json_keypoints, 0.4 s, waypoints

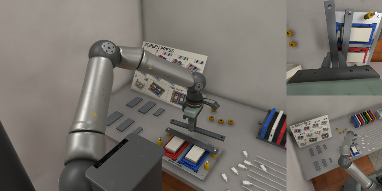R 14 -536 84, 0 -1 -100, -11 99 -1, 23. Camera -318 177 757, 54 -64 -55, -79 -62 -5
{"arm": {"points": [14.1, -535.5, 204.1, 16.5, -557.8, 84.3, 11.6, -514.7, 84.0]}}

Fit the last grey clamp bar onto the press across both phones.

{"arm": {"points": [17.0, -440.3, 218.3, 16.7, -458.5, 98.4, 16.1, -423.1, 98.3]}}
